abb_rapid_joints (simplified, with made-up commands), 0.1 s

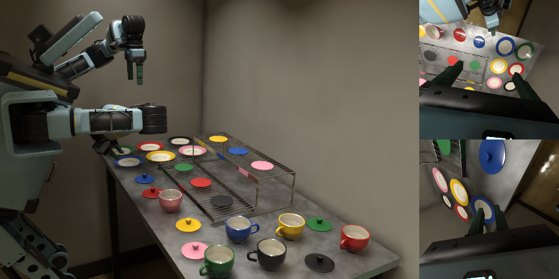R joints 113 13 -107 137 40 -85 10, 351 23 107, 54 29 -79, -69 -40 -61, 23. L joints 136 11 -71 83 111 -115 80, 432 22 417, 0 0 -100, 0 100 0, 110. Torso joints 434. Base. Camera -9 -1395 666, 46 83 -32, 88 -48 3
T_ROB_R: MoveAbsJ [113.0,13.4,-106.6,136.7,39.8,-84.9,10.4], v10, fine, tool0;
T_ROB_R: g_MoveTo 22.7;
T_ROB_L: MoveAbsJ [136.2,10.9,-70.6,82.6,111.1,-115.1,80.3], v10, fine, tool0;
T_ROB_L: g_MoveTo 110.0;
Set_torso [434.2];
Set_base [0.0,0.0,0.0];

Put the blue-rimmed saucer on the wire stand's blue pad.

T_ROB_R: MoveAbsJ [108.9,4.6,-109.2,132.3,31.9,-89.4,14.9], v400, fine, tool0;
T_ROB_L: MoveAbsJ [136.2,10.8,-70.5,82.5,111.1,-115.0,80.3], v10, fine, tool0;
